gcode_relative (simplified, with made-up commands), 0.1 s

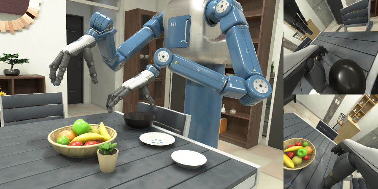R 832 54 968, 0 0 -100, 100 0 0, 136, tips 21 -15 175, 30 148 177, 6 149 178, -18 150 173, -40 147 146. L 601 139 828, -1 0 -100, -89 46 0, 136, tips 21 38 162, 30 -170 162, 6 -171 162, -18 -172 157, -41 -168 129. Camera 1182 919 1061, -62 -77 -16, -78 62 4

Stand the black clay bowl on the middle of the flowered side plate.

T1 G91 G1 X0.0 Y-0.1 Z0.0
T2 G91 G1 X-11.8 Y-2.9 Z0.3 A0.0 B-0.1 C-2.3 S136.3
